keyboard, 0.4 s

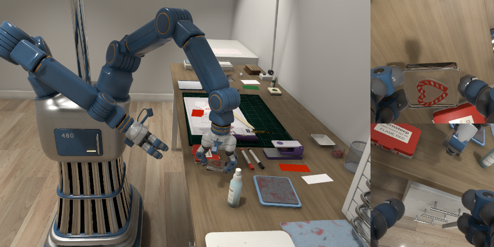R -63 502 829, 80 60 -3, 21 -33 -92, 56, tips 0 -40 116, 15 39 117, -15 39 117. L 130 531 800, -1 100 0, -97 -1 23, 51, tips 0 37 115, 15 -36 117, -15 -37 117. Camera 1345, 2 44 90, 100 -5 0

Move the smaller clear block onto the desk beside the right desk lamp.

R> d52 f24 s7 i5 e12 l8 L> a8 f30 s15 x15
